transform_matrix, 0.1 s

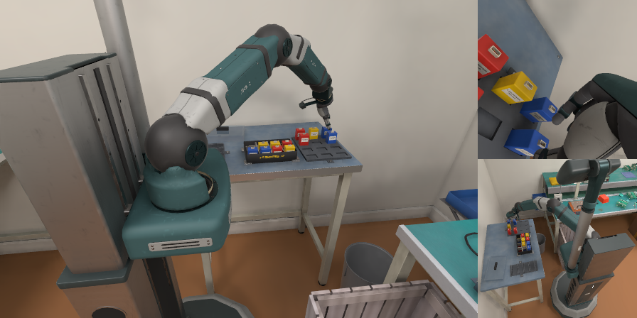R 604 532 91, 36 -15 -92, 28 96 -5, 22, tips 15 21 124, 15 73 126, 7 43 74. Base. Camera 146 -424 497, 6 87 -49, 100 -9 -3
matrix: -0.890 0.280 0.359 0.604 0.240 0.959 -0.150 0.532 -0.386 -0.047 -0.921 0.091; gripper: 0.022; thumb: 0.015 0.021 0.124; index: 0.015 0.073 0.126; middle: 0.007 0.043 0.074
base: 0.000 0.000 0.000

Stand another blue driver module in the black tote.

matrix: -0.890 0.278 0.360 0.603 0.240 0.959 -0.148 0.532 -0.387 -0.046 -0.921 0.092; gripper: 0.023
base: 0.017 0.000 0.001
